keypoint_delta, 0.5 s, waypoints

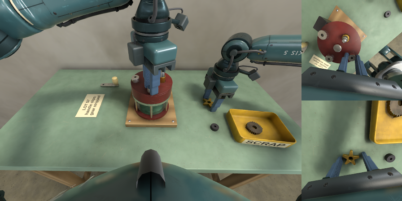R 228 344 327, 0 100 0, 6 0 -100, 60. L 1 203 249, 0 100 0, 46 0 -89, 21. Base. Head 0 46. Camera 356, 0 72 70, 100 0 0

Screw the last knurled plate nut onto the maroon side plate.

R500501501 L501500501487500517513500482 E500499
